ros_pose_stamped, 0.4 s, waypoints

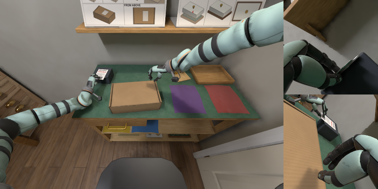R 565 -66 158, 9 18 -98, 46 87 21, 12, tips 13 27 104, 18 52 105, 4 52 105. L 659 307 78, 86 -8 -50, -50 5 -87, 2, tips 13 -31 105, 18 -45 106, 4 -46 106. Base. Head 0 43. Camera 154 1 537, 62 0 -79, 0 -100 0
right_pose: {position: {x: 0.5648, y: -0.0661, z: 0.1576}, orientation: {x: 0.239, y: 0.966, z: 0.101, w: 0.024}}
right_gripper: {position: 0.0121}
right_thumb: {thumb_x: 0.0131, thumb_y: 0.0270, thumb_z: 0.1044}
right_index: {index_x: 0.0176, index_y: 0.0516, index_z: 0.1053}
right_middle: {middle_x: 0.0036, middle_y: 0.0520, middle_z: 0.1052}
left_pose: {position: {x: 0.6594, y: 0.3074, z: 0.0782}, orientation: {x: -0.583, y: 0.640, z: -0.370, w: 0.336}}
left_gripper: {position: 0.0017}
left_thumb: {thumb_x: 0.0128, thumb_y: -0.0312, thumb_z: 0.1048}
left_index: {index_x: 0.0180, index_y: -0.0452, index_z: 0.1062}
left_middle: {middle_x: 0.0037, middle_y: -0.0458, middle_z: 0.1057}
base: {forward: 0.0000, left: 0.0000, turn_left: 0.000}
head: {pan: -0.002, tilt: 0.751}

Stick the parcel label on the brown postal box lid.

right_pose: {position: {x: 0.5650, y: -0.0661, z: 0.1575}, orientation: {x: 0.239, y: 0.966, z: 0.100, w: 0.024}}
right_thumb: {thumb_x: 0.0132, thumb_y: 0.0267, thumb_z: 0.1044}
right_index: {index_x: 0.0175, index_y: 0.0515, index_z: 0.1057}
right_middle: {middle_x: 0.0036, middle_y: 0.0515, middle_z: 0.1058}
left_pose: {position: {x: 0.6602, y: 0.3073, z: 0.0777}, orientation: {x: -0.583, y: 0.641, z: -0.370, w: 0.336}}
left_gripper: {position: 0.0000}
left_thumb: {thumb_x: 0.0138, thumb_y: -0.0432, thumb_z: 0.0997}
left_index: {index_x: 0.0169, index_y: -0.0326, index_z: 0.1014}
left_middle: {middle_x: 0.0037, middle_y: -0.0390, middle_z: 0.1026}
base: {forward: 0.0000, left: -0.0001, turn_left: 0.000}
head: {pan: -0.003, tilt: 0.751}
